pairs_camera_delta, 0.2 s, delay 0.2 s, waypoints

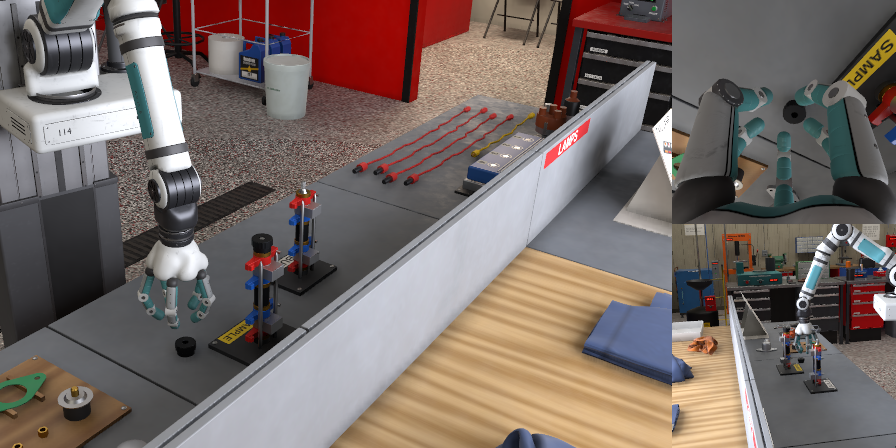R -286 157 1400, -7 88 48, 57 43 -70, 50, tips 0 -33 147, 31 -10 146, 19 27 146, -19 26 147, -31 -10 146. Camera 1670, 5 -89 -44

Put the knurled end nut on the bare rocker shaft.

position x=+14 y=+33 z=-12 rotation rx=-1.7 ry=-4.7 rz=-3.7 grip=+1 thumb thumb_x=+0 thumb_y=+0 thumb_z=+0 index index_x=+0 index_y=+0 index_z=+0 middle middle_x=+0 middle_y=+0 middle_z=+0 ring ring_x=+0 ring_y=+1 ring_z=+0 little little_x=+0 little_y=+0 little_z=+0
